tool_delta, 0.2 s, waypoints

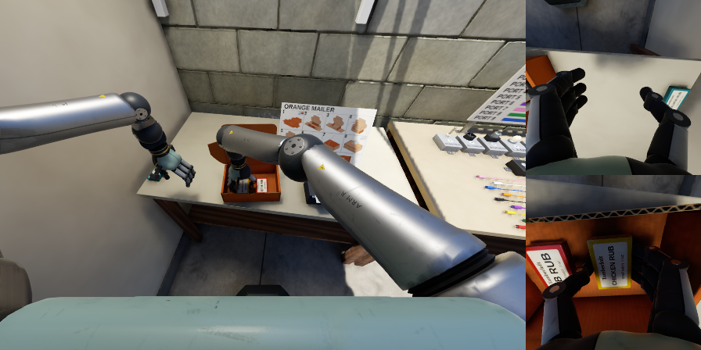R -93 669 458, 1 100 0, -100 1 -3, 52, tips 0 -37 145, 23 33 147, 0 33 147, -23 33 146. L -340 563 426, 1 100 0, -99 1 15, 81, tips 0 50 145, 23 -48 147, 0 -49 147, -23 -49 147. Base. Head 0 52. Camera 1494, 0 79 62, 100 0 0

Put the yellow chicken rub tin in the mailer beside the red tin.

R500500499500500500501t500500500i500501500m500501500r500501500 L500500500500500500501t500500500i500500500m500500500r500500500 B500500500
